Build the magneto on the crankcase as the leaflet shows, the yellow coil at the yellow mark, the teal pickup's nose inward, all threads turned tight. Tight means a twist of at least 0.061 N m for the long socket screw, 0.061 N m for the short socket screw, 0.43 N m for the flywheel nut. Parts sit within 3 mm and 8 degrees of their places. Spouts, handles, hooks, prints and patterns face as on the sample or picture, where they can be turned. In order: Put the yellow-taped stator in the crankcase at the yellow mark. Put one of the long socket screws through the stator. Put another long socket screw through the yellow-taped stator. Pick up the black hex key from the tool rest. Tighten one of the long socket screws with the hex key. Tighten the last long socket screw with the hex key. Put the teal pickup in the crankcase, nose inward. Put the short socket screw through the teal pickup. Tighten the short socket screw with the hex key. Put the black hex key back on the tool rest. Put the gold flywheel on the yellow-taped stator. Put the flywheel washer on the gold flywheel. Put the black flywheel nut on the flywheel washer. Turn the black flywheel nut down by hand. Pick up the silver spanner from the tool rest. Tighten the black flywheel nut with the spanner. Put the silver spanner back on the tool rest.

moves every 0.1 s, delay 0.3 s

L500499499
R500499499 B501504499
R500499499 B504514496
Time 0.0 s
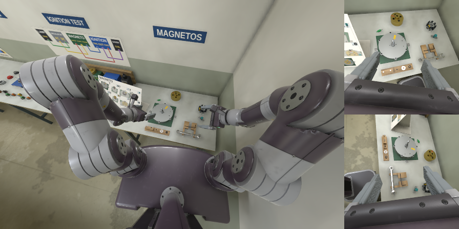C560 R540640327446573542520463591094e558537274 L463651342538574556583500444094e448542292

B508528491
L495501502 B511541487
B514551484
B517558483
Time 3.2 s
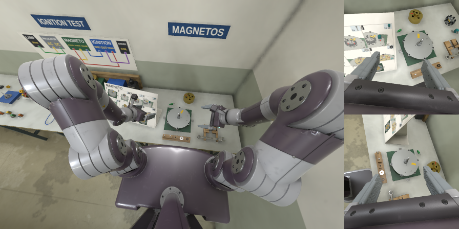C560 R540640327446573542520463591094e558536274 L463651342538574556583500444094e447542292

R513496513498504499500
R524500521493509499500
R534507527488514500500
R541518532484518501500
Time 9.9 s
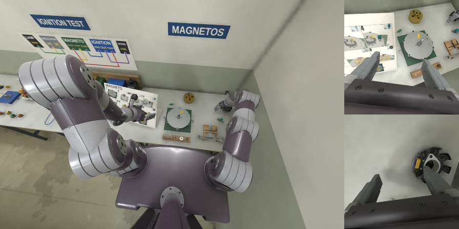C560 R607711386498597523599498517094e586606328 L462651341538574556583500444094e447542291

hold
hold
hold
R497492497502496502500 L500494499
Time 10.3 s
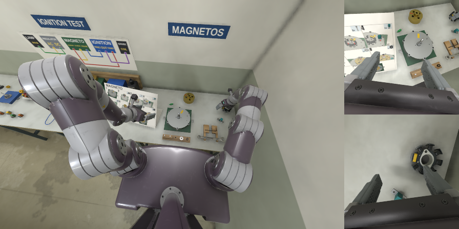C560 R608704385496597522599500517094e587600328 L463651342538574556583500444094e447542292

R492484493503491504500 L500489498
R485478486505485506500 L499487498
R476475480507481508500 L499489498
R470476475509479509500 L499493499
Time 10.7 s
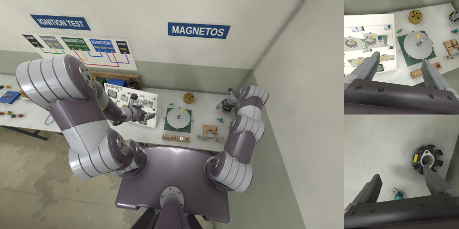C560 R606702384492597524597502522094e588597326 L462649341538574556583500444094e448540289

R466481471510478509500
R464486469511479509500 L500500500
R463488469512481509500
R463490469513484507500
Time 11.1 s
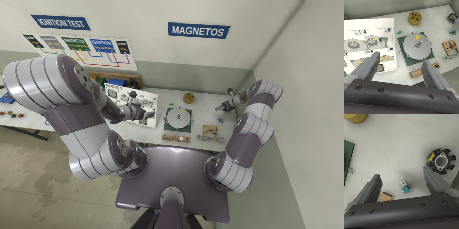C560 R595693375474592530586508550094e589584321 L462646342538574556583500444094e449538287

R466492470514486506500
R473495476511489504500e502495492
R481497483507493502500e501497496
R490498491504497501500e500499498
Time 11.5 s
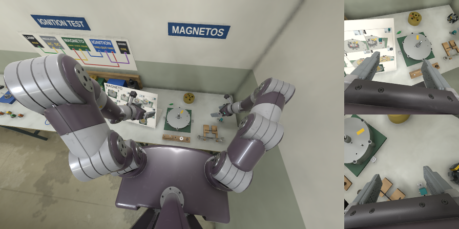C560 R581689362458582538571504570094e589579315 L463646342538574556583500444094e449539287

Re500500499
hold
hold
hold
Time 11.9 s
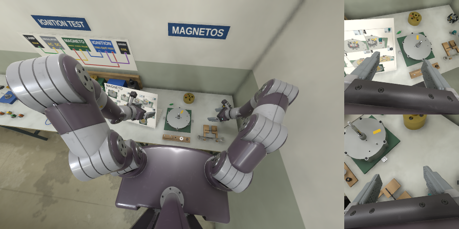C560 R576688358455579541567499574094e589578314 L463647342538574556583500444094e449539288

hold
L499499498
hold
L499499498
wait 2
L499499499 B501500500
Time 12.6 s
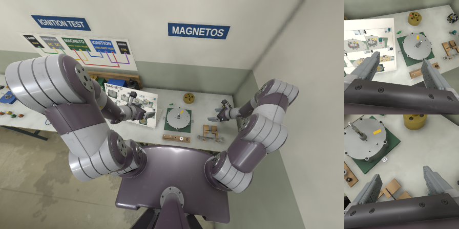C560 R576689358454579541567500574094e589578314 L462646341538574556583500444094e449539287

B508498500
B521495500
B536491499
B548488499
B555486498
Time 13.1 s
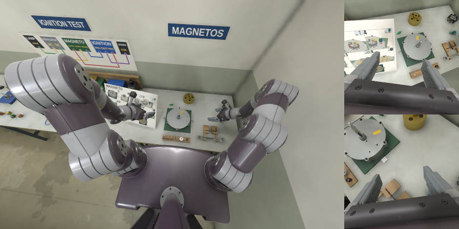C560 R576688359454579542567499574094e590578317 L463646342538573557583500444094e450539290

B558486498
B555486499
B548488499
B536491499
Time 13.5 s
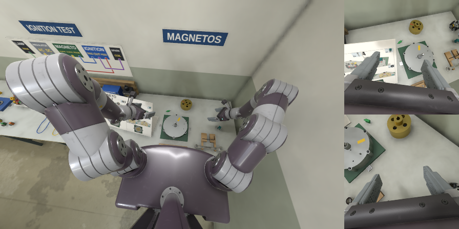C560 R576689358454579541567500574094e588579311 L462647342538574556583500444094e448539284

B522495499
hold
hold
hold
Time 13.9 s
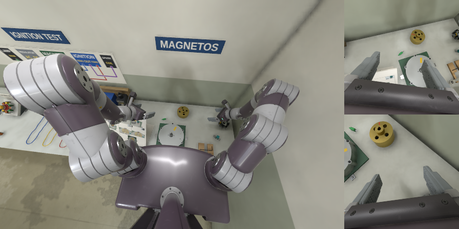C560 R576689357454579541567500574094e589578312 L462647340538574556583500444094e448539284

hold
hold
hold
hold
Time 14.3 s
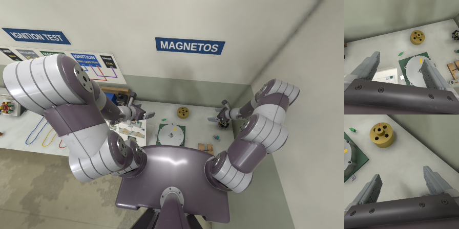C560 R576688359454579542567499574094e590578315 L462646342538573556583500444094e449539288

hold
hold
hold
R500497500502495498500
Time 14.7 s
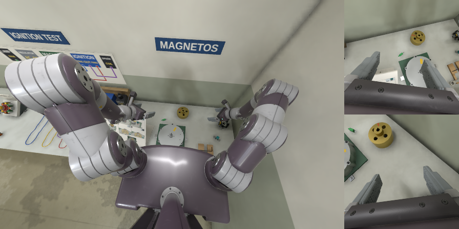C560 R576689358454579541567500574094e589578314 L462646341538574556583500444094e449539287

R502495500504489495500
R506493499506481490500
R510493498508474486500
R513495498508469484500
